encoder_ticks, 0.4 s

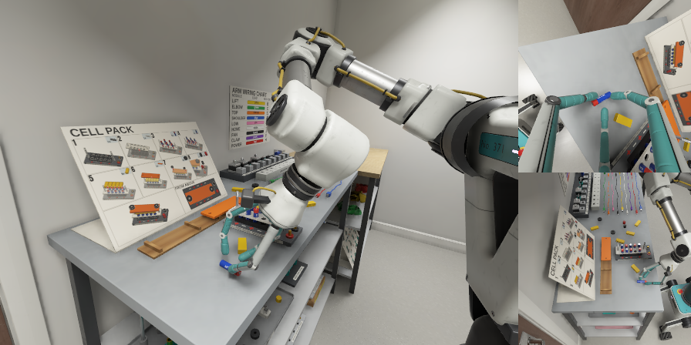R joints 125 11 -111 125 -107 77 0, 460 35 34, 55 -3 -83, 37 -89 27, 29, tips 0 -22 200, 18 10 200, -18 10 199. Torso joints 258. Base. Camera 278 393 325, 35 -90 -27, -93 -37 5
3468,2170,785,3469,831,2923,2052,29,0,-22,200,18,10,200,-18,10,199,258,0,0,2048

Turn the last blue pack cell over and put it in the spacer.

3334,2409,839,3247,1220,2804,1258,28,0,-20,199,18,10,200,-18,10,199,257,0,0,2048
